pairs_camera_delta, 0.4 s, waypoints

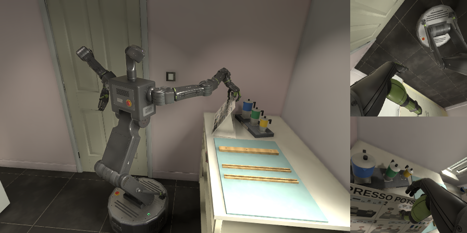R 458 -138 1610, -2 90 43, 84 25 -48, 46, tips 15 16 124, 24 77 125, 6 77 126, -10 41 61, -22 40 56. L -601 -98 1664, -21 66 -72, 11 -72 -68, 96, tips 15 12 123, 21 -106 124, 4 -106 125, -13 -107 122, -28 -104 102. Base. Camera 785, 2 -91 -42

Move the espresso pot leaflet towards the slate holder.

R: position x=+1 y=-2 z=-2 grip=-1 thumb thumb_x=+0 thumb_y=+1 thumb_z=+0 index index_x=+0 index_y=+0 index_z=+0 middle middle_x=+0 middle_y=-1 middle_z=+0 ring ring_x=+0 ring_y=+0 ring_z=+4 little little_x=+0 little_y=+0 little_z=+2 | L: position x=+0 y=+0 z=+0 rotation rx=+0.0 ry=+0.0 rz=+0.0 | base forward=+0 left=+0 turn_left=+0.0
